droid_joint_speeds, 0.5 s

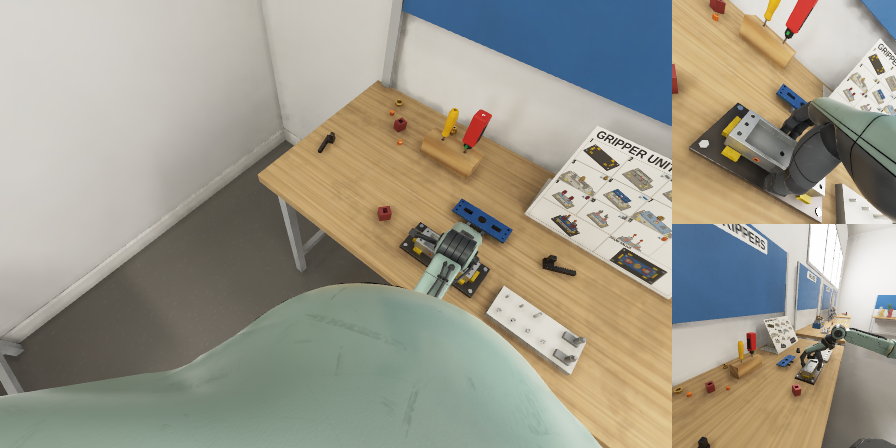R joints 23 3 99 -3 -66 5, 563 -196 38, -1 0 -100, 88 -47 -1, 71, tips 20 11 149, 31 101 150, 8 101 150, -13 49 78. Torso joints 773. Base. Camera 95 16 887, 49 12 -86, 24 -97 0

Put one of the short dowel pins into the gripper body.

[0.01, 0.01, 0.11, 0.01, -0.12, -0.01, 0.39, 0.000, 0.000, 0.000, 0.000, 0.000, 0.000, 0.000, 0.000, 0.000, 0.000, 0.000, 0.000, 0.000, 0.000, 0.000, 0.000]
